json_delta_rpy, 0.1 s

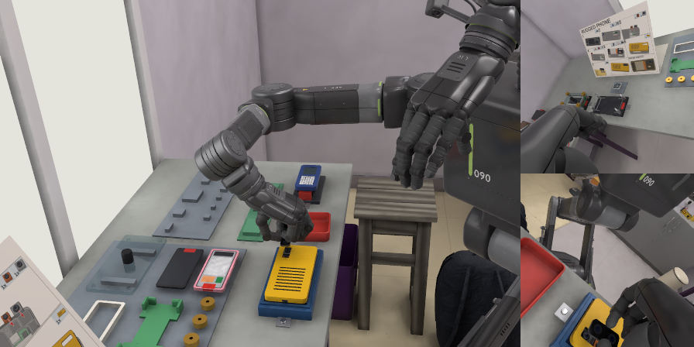R 419 -220 60, -1 -1 -100, -78 63 0, 6, tips 18 31 107, 18 61 108, 7 44 64, -10 41 57, -22 41 52. L 397 96 343, 0 0 -100, -100 0 0, 96, tips 15 12 123, 21 -106 124, 4 -106 125, -13 -107 122, -28 -104 102. Base. Camera 915 527 660, -46 -77 -45, -84 54 -7

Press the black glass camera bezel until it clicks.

{"right": {"position": {"x": 0.0, "y": -0.4, "z": -5.4}, "rotation": {"roll": -0.3, "pitch": 0.3, "yaw": -1.6}, "grip": 0.00, "thumb": {"thumb_x": 1.1, "thumb_y": 1.0, "thumb_z": -0.9}, "index": {"index_x": 0.6, "index_y": -1.1, "index_z": -1.0}}}
